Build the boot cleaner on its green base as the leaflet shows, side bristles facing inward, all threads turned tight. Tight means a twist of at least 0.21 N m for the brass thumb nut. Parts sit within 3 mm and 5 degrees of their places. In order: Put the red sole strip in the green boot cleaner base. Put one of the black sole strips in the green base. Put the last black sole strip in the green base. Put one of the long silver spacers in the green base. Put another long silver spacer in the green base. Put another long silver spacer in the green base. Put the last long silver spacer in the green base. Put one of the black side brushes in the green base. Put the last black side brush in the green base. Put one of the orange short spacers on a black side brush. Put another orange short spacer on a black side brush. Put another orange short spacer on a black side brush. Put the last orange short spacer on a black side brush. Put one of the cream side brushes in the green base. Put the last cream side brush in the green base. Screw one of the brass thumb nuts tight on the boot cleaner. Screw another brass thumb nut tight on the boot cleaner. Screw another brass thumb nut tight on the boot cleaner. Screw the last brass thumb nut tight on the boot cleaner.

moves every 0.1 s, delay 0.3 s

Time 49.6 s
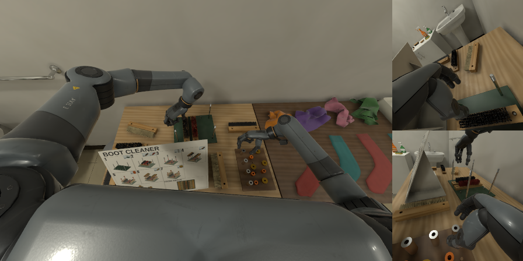C561 R568666315471585456416500554049t517514624i526579625m506579625r487540567e609601242 L475650349506600500591494540056t516489623i527417624m506417624r487460566e432562314 E504560

L459505485501482499500
L460506485501481499500
L461506485501481499500
L460505485501482499500
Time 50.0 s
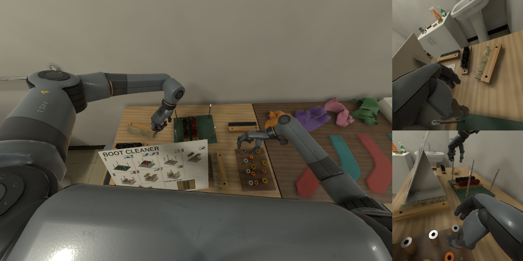C561 R568666315471585456416500554049t517514624i526579625m506579625r487540567e609601242 L459650343508600504576491564056t516489623i527417624m506417624r487460566e415561309 E504560

L460505485502482499500
L460506485502481499500
L460507485502481499500
L461508485502482499500
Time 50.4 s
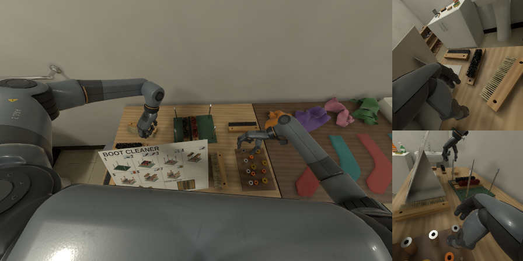C561 R568666315471585456416500554049t517514624i526579625m506579625r487540567e609601242 L441653337508599508556489582056t516489623i527417624m506417624r487460566e402560300 E504560

L462509485502482499500
L463512486502482499500
L466516487502482500500
L472521489501484500500
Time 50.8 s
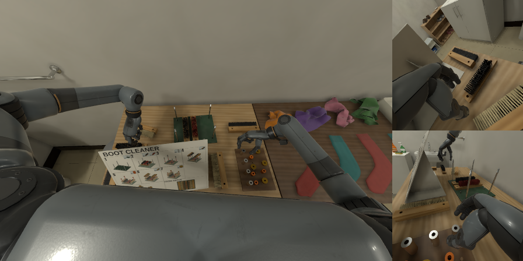C561 R568666315471585456416500554049t517514624i526579625m506579625r487540567e609601242 L424656331506599513530485594056t516489623i527417624m506417624r487460566e391557289 E504560

L480525492501487500500
L489522496501491500500
L497516499501495500500
L500508500
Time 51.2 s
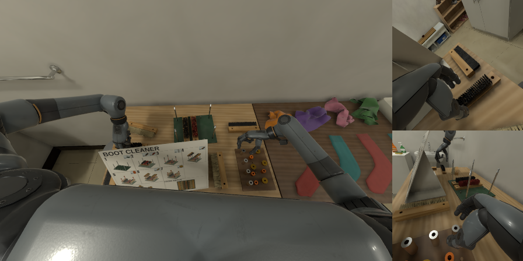C561 R568666315471585456416500554049t517514624i526579625m506579625r487540567e609601242 L410662326503599517504483598056t516489623i527417624m506417624r487460566e386558282 E504560

L500503499
hold
hold
L501507500t500496500i500503500m500503500
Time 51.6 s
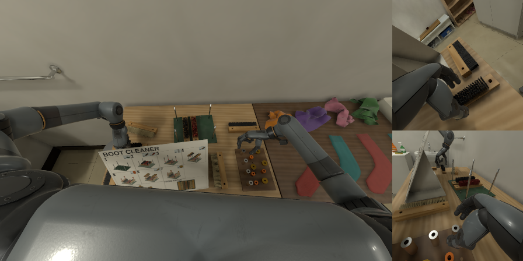C561 R568666315471585456416500554049t517514624i526579625m506579625r487540567e609601241 L407670325501598518495482598056t516489623i527417624m506417624r487460566e386562281 E504560

L501513499t500493500i500505500m500505500
L501515499
L500512500i500505500m500505500
L501507500t500496500i500505500m500505500
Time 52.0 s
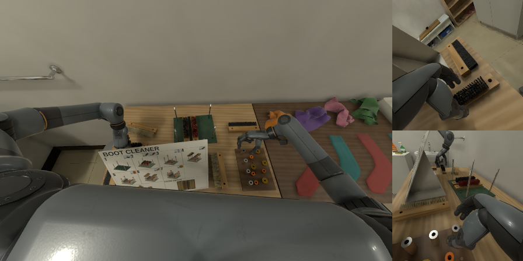C561 R568666315471585456416500554049t517514624i526579625m506579625r487540567e609601242 L407672325501598518495482598053t516488623i527418624m506418624r487460566e387562281 E504560

L500502499m500505500
Lt500497500i500504500m500505500
Lt500496500i500504500m500505500
Li500504500m500505500
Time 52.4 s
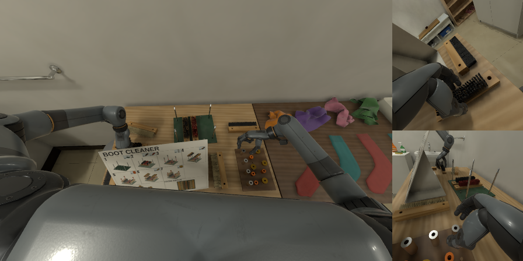C561 R568666315471585456416500554049t517514624i526579625m506579625r487540567e609601242 L407676325501598518495482598041t516482623i526425624m506424624r487460566e388566282 E504560

Lt500496500i500504500m500505500
Lt500501500i500504500m500505500
Li500504500m500505500
Li500504500m500499500
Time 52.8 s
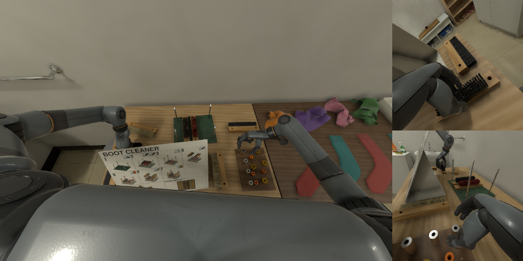C561 R568666315471585456416500554049t517514624i526579625m506579625r487540567e609601242 L407676325501598518495482598032t516478624i526429624m506430624r487460566e388566282 E504560

Li500504500m500498500
Li500504500
L500499500t501492499i500502499m500504499
L500493500500499500500t502477494i499508497m500511496r500500498
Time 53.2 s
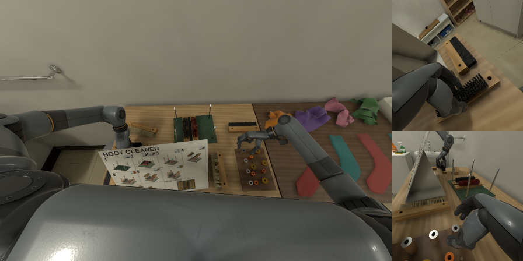C561 R568666315471585456416500554049t517514624i526579625m506579625r487540567e609601242 L407676324501598518495482598030t516480624i525434624m506433625r487460566e388566282 E504560

L500484500500497500500t504465489i499514495m500517494r500500497
L502471501500495500500t504465487i499518494m500517493
L505460502500492500500t504466487i498519493m500518492r500500497
L512453504500488500500t504466487i498520493r500500497
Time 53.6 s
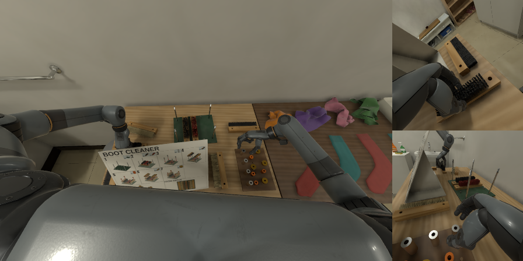C561 R568666315471585456416500554049t517514624i526579625m506579625r487540567e609601241 L407674324501598518494482598025t517476623i525434624m506434624r487460566e388565282 E504560

L520453505500486500500e494475494
L529458509500485500500r500500497e499481502
L536464511500483500500
L542472513499483500500
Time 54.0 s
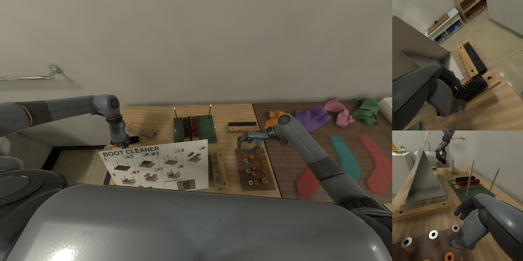C561 R568666315471585456416500554049t517514624i526579625m506579625r487540567e609601242 L411657326498598518481482596024t516475623i525435624m506434624r487460562e384556278 E504560

L546477515500483500500r500499498
L550484515500483500500
L550488515500483500500
L551491515500484500500r500499498
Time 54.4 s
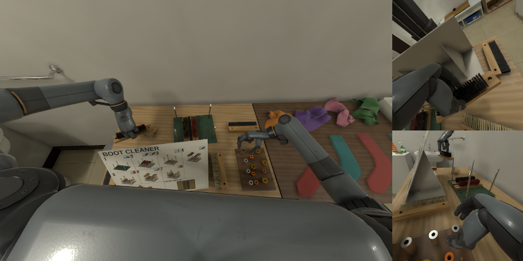C561 R568665315471585456416500554049t517514624i526579625m506579625r487540567e609601242 L426642330494599516458483589024t516475623i525435624m506435624r487460559e384550280 E504560

L551493515500484499500
L551492516500484499500
L551492516501484500500
L551492515501484500500
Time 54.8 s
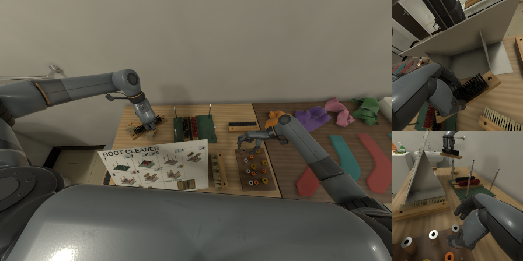C561 R568666315472585456416500554049t517514624i526579625m506579625r487540567e609601242 L448637336490599513438483576024t516475623i525435624m506435624r487458557e390553288 E504560

L551492515500484499500
L551492515500483499500
L551493515501483500500
L551497515501483500500e529500519
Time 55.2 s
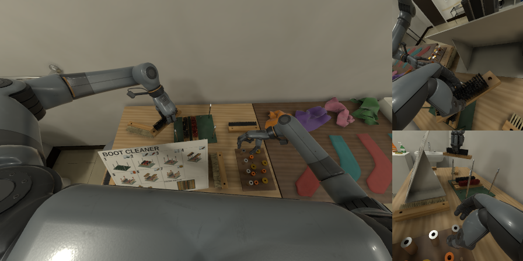C561 R568666315472585456416500554049t517514624i526579625m506579625r487540567e609601241 L470633343487599510421484559024t516475623i525435624m506435624r487458556e398557297 E504560

L550501515501483499500
L547508515501483499500
L542517514501482499500
L536528512501482499500
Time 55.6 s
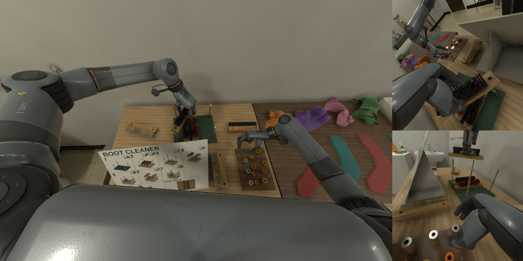C561 R568666315472585456416500554049t517514624i526579625m506579625r487540567e609601241 L492632349485599505409484538024t516475623i525435624m506435624r487458556e411559306 E504560

L530537509501483500500
L521546506501484500500
L514549505501486499500
L506547502501489500500
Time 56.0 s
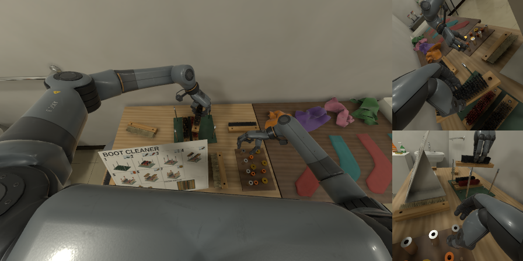C561 R567666315471585456416500554049t517514624i526579625m506579625r487540567e609601242 L509640355485599501402485513024t516475623i525435624m506435624r487458556e424563312 E504560

L501540500501492500500
L498529500501495500500
L498519500501497500500
L499508500
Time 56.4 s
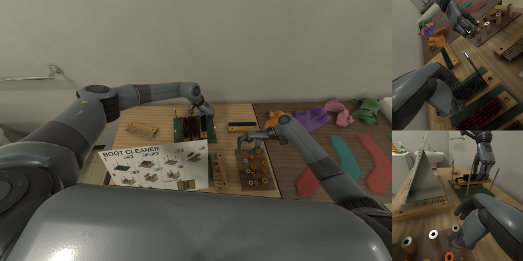C561 R567666315471585456416500554049t517514624i526579625m506579625r487540567e609601241 L515660356485599497401485493024t516475623i525435624m506435624r487458556e434573311 E504560

hold
hold
L500500499
hold
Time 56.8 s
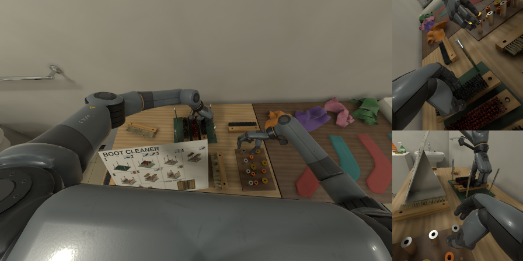C561 R568666315471585456416500554049t517514624i526579625m506579625r487540567e609601242 L515667356485599497402485489024t516475623i525435624m506435624r487458556e436578310 E504560

hold
L499500500500500498500
L499501500500499497500
L499501500500499497500
L499501500500500496500
L499501500500500496500
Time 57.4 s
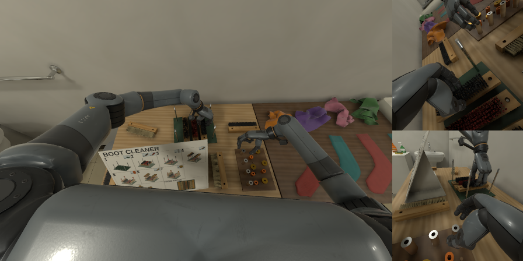C561 R567666315471585456416500554049t517514624i526579625m506579625r487540567e609601242 L515667356486599497402486489024t516475623i525435624m506435624r487458556e436578309 E504560

L499502500500500497500
L500505500500500498500
L500509499
L500510499
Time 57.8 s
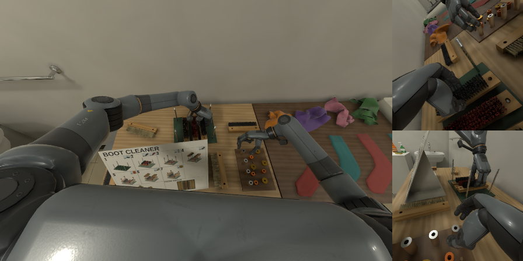C561 R568666315471585456416500554049t517514624i526579625m506579625r487540567e609601242 L515668356491600497401491489024t516475623i525435624m506435624r487458556e434581308 E504560

L500508500
L500505500
hold
hold
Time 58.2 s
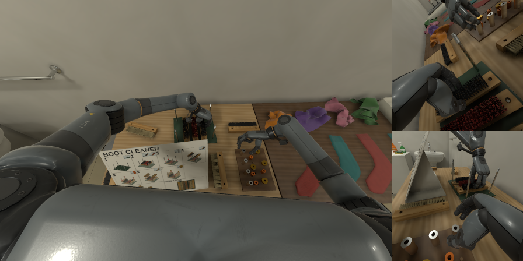C561 R568666315471585456416500554049t517514624i526579625m506579625r487540567e609601242 L515671356493600497401493488024t516475623i525435624m506435624r487458556e435583307 E504560

R499508500t500503500i500497500m500497500 Lt503474491i499515495m500514494r500499500
R499516500t500505500i500495500m500495500 L500498500t501491498i500505499m500505498r500499500
R499518500m500495500 L500493500t500501500i500499500m500499500r500501500
R499514500t500505500i500495500m500495500 L500485500t500501500r500501500
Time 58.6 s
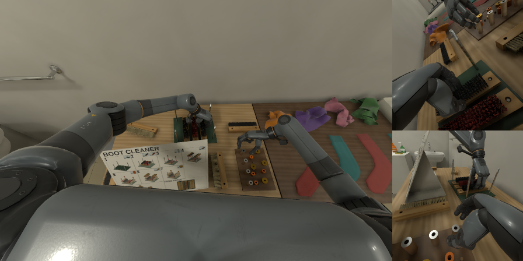C561 R568666315471585456416500554049t517514624i526579625m506579625r487540567e609601242 L515672357493600497401493488024t516475623i525435624m506435624r487458556e435584306 E504560

R499508499t500504500i500495500m500495500 L495472500t500501500i500498500m500498500
Rt500504500i500495500m500495500 L489460500t500501500i500498500m500498500
Rt500504500i500495500m500495500 L480455500500500499500t500504500i501494500m500494500r500500502
Rt500504500i500495500m500495500 L473456501t500507500i501491500m500491500r500501505
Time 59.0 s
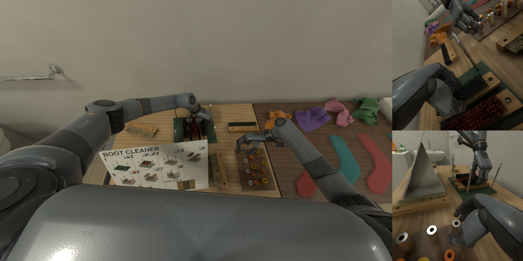C561 R567673315471585456416500554039t517518624i526574625m506574625r487540567e607603243 L515669356493600497401493489028t516478623i525433625m506433624r487458556e434582307 E504560

Rt500504500i500495500m500495500 L467458501500500499500t501505500r500502506
Rt500505500i500495500m500495500 L463461501499500498500r500502506
Rt500505500i499495500m500495500 L460463501i500498500r500500505
Rt500505500i499495500m500495500 L459465501500500499500r500500504
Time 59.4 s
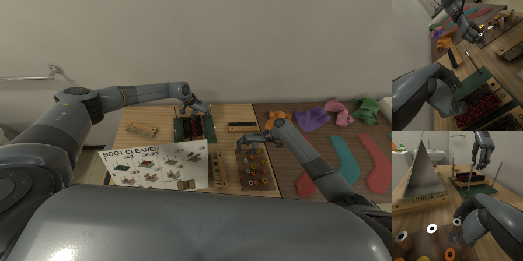C561 R567673315471585456416500554028t517523624i525568625m506568625r487540567e606603243 L507651357494600498401494489037t516481623i526428625m506427624r487459558e421571308 E504560

Rt500505500i499494500m500495500 L458466502500500499500
Rt499505500m500495500 L456467502500500498500
Rt500507498i500496498m500497498 L457468502
R500499500t502521493i499490496m500491495r500500497 L457468501500500499500
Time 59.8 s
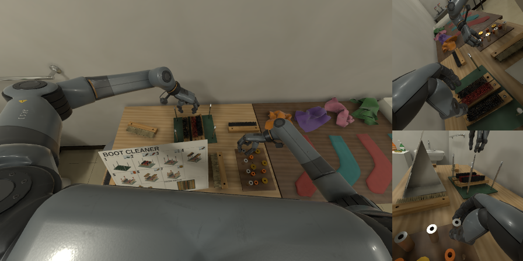C561 R567673315471585456416500554017t517529624i525562625m506562625r487540567e607603243 L491635357496600499401496489044t517484623i526423625m506423624r487460565e406562302 E504560

R501494500t504532486i499485493m500486492 L458468501499500499500
R500486501r500500497 L457468502499500498500
R495475503t504531486i499484493m500485492r500500497 L457468502
R489466506501500500500t504530486i499484493m500484491r500500497 L457469501500500499500
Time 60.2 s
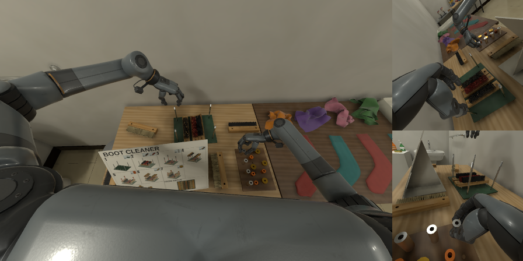C561 R567673315471585456416500554012t517531624i525560624m506560624r487540566e607603243 L472621358498600500401498489044t517484623i526423625m506423624r487460566e394554293 E504560

R480463512503501500500r500500497 L461472501500500499500
R472465517504501499500t503529487m500484492r500500497 L467478501500500499500
R466467520504501499500t503528488i499484494 L476486502
R465469521504501500500t503527488i499485494r500501497 L485493501
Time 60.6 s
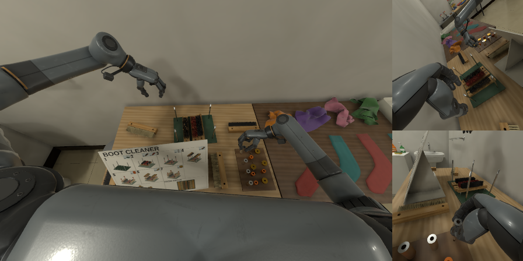C561 R565663317472585457416500554009t517534623i525559624m506560624r487541562e609601242 L453607359501600500401501489044t517484623i526423625m506423624r487460566e387548284 E504560

R464471522504501500500 L494497501500500500500
R464473522505501500500t503526489m500485492
R463473522505501500500t502525489i499486494r500501499
R464474521505501499500t502525490m500486493
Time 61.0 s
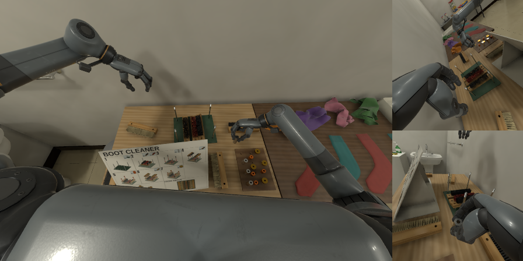C561 R551649325472588462417497556009t518534623i525559624m506560624r487541559e608601246 L443600359502600500401502489044t517484623i526423625m506423624r487460566e385545280 E504560

R467479519504501499500t502524490r500501499
R473485516504501500500
R482493511503501500500
R489500506t502525489m500485492
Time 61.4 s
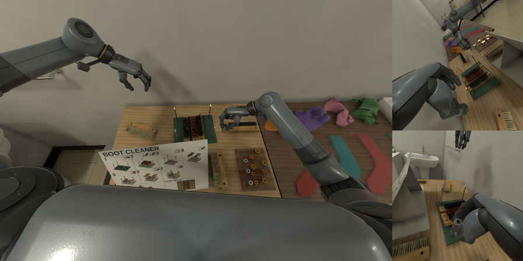C561 R536638334472591469418494556009t518534623i525559624m506560624r487542557e604602256 L442600359502600501401502489044t517484623i526423625m506423624r487460566e384544280 E504560

R496501502501500500500
R499501500
Rt502527488i499485494
hold
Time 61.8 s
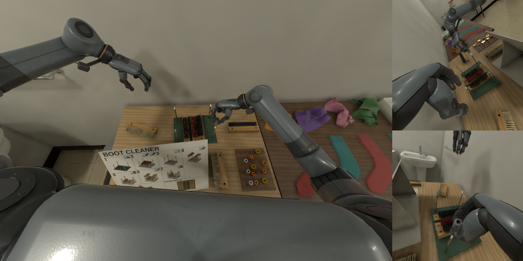C561 R527634339473592473418493557009t518534623i525559624m506560624r486543556e600602262 L442600359502600501401502489044t517484623i526423625m506423624r487460566e385544280 E504560

hold
R501504499
R502508498499500500500
R501509499
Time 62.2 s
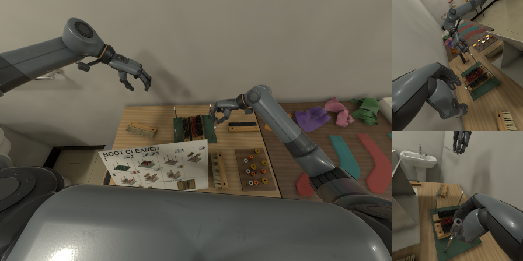C561 R527635340473592473418492557009t517534623i525559624m506560624r486543556e600602262 L442600359502600501401502489044t517484623i526423625m506423624r487460566e384544280 E504560

R500508500
R500505500
hold
hold
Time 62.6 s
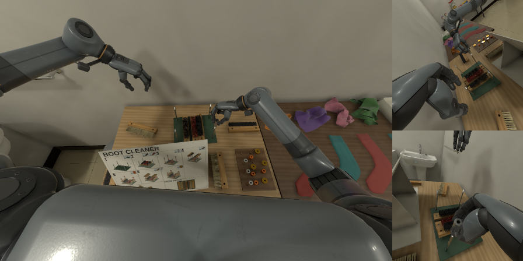C561 R527637339473592472418493557009t517534623i525559624m506560624r486543556e600603261 L442600359502600501401502489044t517484623i526423625m506423624r487460566e384544280 E504560

R500506500
R500513500
R500522500
R500529500
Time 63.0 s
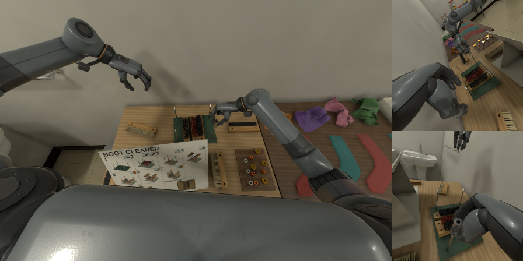C561 R527639339473592472418493557009t517534623i525559624m506560624r486543556e600603261 L442600359502600501401502489044t517484623i526423625m506423624r487460566e384544280 E504560

R500534500
R500535500
R500535500
R500535500
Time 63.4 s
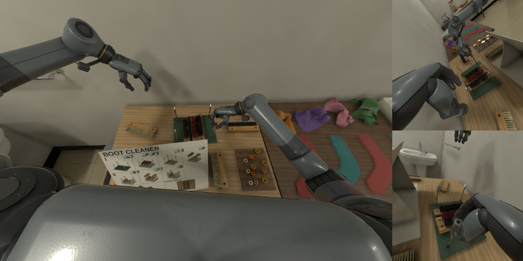C561 R527647339473592472418493557009t517534622i525559624m506560624r486543556e598605260 L442600359502600501401502489044t517484623i526423625m506423624r487460566e384544280 E504560

R500533500
R500530500
R500521500
R500513500
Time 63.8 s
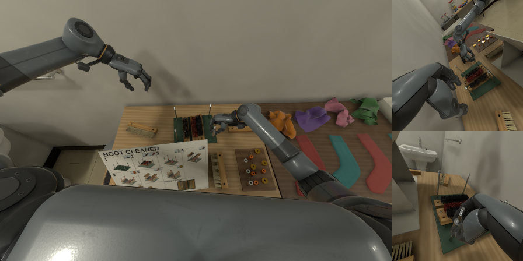C561 R527663339472592472418493557009t517533623i525559624m506560624r486543556e594607260 L442600359502600501401502489044t517484623i526423625m506423624r487460566e384544280 E504560

R500506500
R500502500500500499500
hold
hold
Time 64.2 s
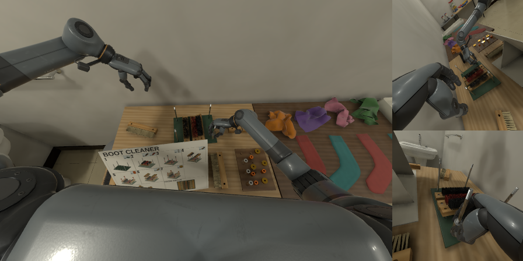C561 R527672339472592472418493557009t517533623i525559624m506560624r486543556e591609261 L442600359502600501401502489044t517484623i526423625m506423624r487460566e384544280 E504560

Rt501520492i499489496m500488494
R500500500t500507498i500496499m500496498 L500500500
Rt500499500i500501500m500501500
R500499500t500499500i500501500m500502500
R502493502t500499500i500502500m500502500
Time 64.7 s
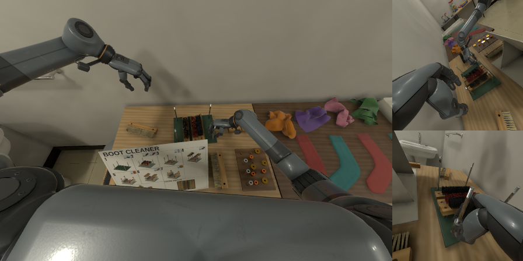C561 R527673340473592472418493557010t517533623i525559624m506560624r486543556e590609261 L442600359502600501401502489044t517484623i526423625m506423624r487460566e384544280 E504560

R503485505t500498500i500502500m500502500
R506471509t500495500i501506500m500506500r500499502
R508459512t500488500i501512499m500511500r500499505
R512452512499500501500t500484500i502517500m500515500r500498506
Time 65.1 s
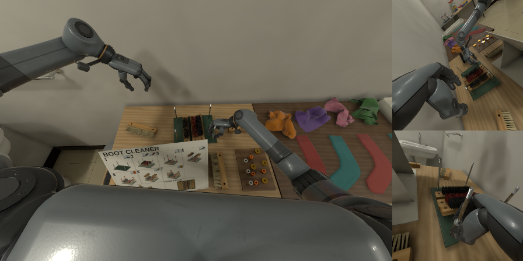C561 R527672340473592472418493557014t517531623i525562624m506562624r486543556e591609261 L442600359502600501401502489044t517484623i526423625m506423624r487460566e384544280 E504560

R516451507t500488500i501512500m500512500r500498506
R524461492498499501500r500499505
R530474475496499501500r500500504
R534489463495499501500
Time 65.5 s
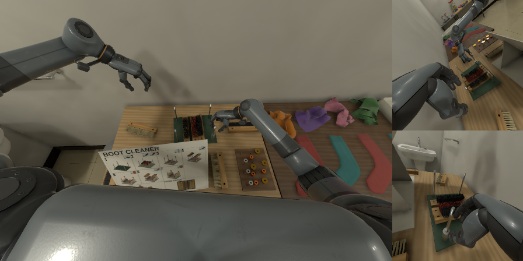C561 R531656344473592472418493557036t517520623i526573624m506572624r487541561e595605263 L442600359502600500401502489044t517484623i526423625m506423624r487460566e384544280 E504560

R534500457495499501500
R533506455495499501500
R533507455494499501500
R532507456494498501500
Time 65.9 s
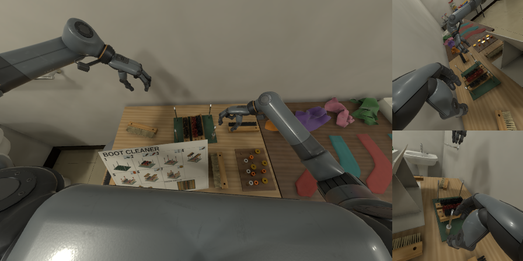C561 R543644335472591468418495556049t517514623i527579624m506579624r487540566e605601255 L442600359502600500401502489044t517484623i526423625m506423624r487460566e384544280 E504560

R532510457495498501500
R530520461495499501500
R525530467496499501500
R516537478
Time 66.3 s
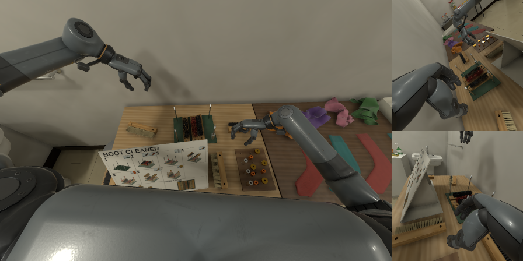C561 R556646316472588461417498555049t517514623i527579624m506579624r487540566e613597239 L442600359502600500401502489044t517484623i526423625m506423624r487460566e384544280 E504560

R507537490498500500500
R502529497
R501519500
R500510500
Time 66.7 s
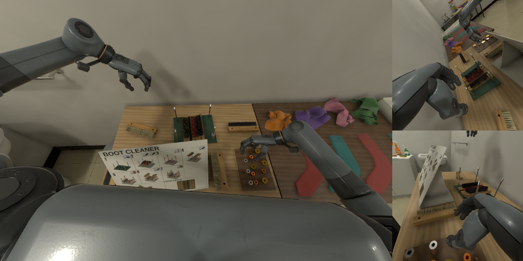C561 R567657303471585456416499554049t517514623i527579624m506579624r487540566e614596228 L442600359502600501401502489044t517484623i526423625m506423624r487460566e384545280 E504560

hold
hold
hold
R500507500501500500500t500503500i500497500m500498500
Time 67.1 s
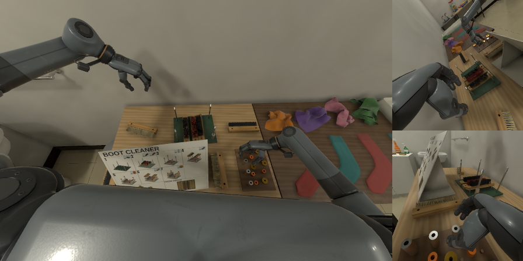C561 R568667301471585455416500554049t517514623i527579624m506579624r487540566e612599229 L442600359502600500401502489044t517484623i526423625m506423624r487460566e384544280 E504560

R500514500t500506500i500495500m500495500
R500516499
R500514499i500496500m500495500
R500508500t500503500i500496500m500495500
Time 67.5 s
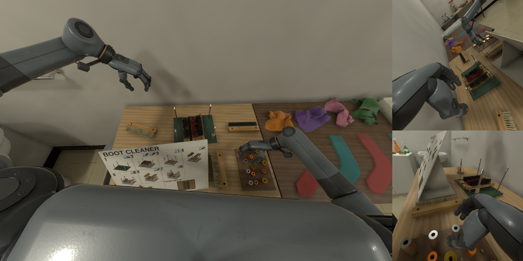C561 R568668302471585456416500554048t517514623i526579624m506579624r487540566e611599229 L442600359502600501401502489044t517484623i526423625m506423624r487460566e384544280 E504560

Ri500496500
Rt500503500i500496500m500495500
Rt499503500i500496500m500495500
Ri500496500
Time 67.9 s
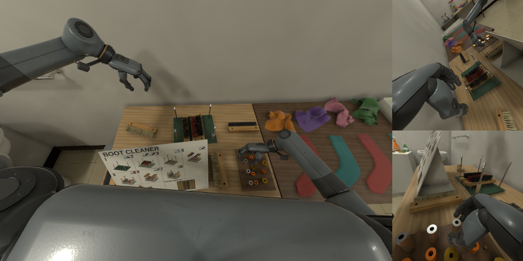C561 R568673301471585456416500554037t517520623i526573624m506573624r487540566e610601230 L442600359502600501401502489044t517484623i526423625m506423624r487460566e384544280 E504560

Rt500503500i500496500m500495500
Rt500503500i500496500m500495500
Rt500503500i500496500
Rt500503500i500496500m500495500
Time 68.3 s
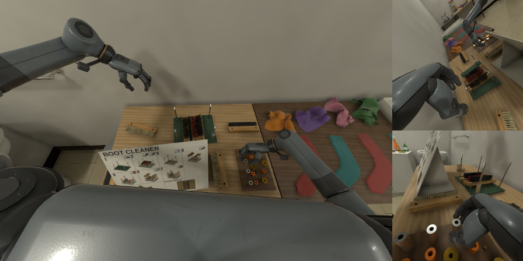C561 R568673302471585456416500554028t517523623i525568624m506567624r487540566e610601230 L442600359502600501401502489044t517484623i526423625m506423624r487460566e384544280 E504560

Rt500503500i500496500m500495500
Rt500504500i500496500m500495500
R500499500i500496500m500499500
R500494500t500504500i500496500m500501500
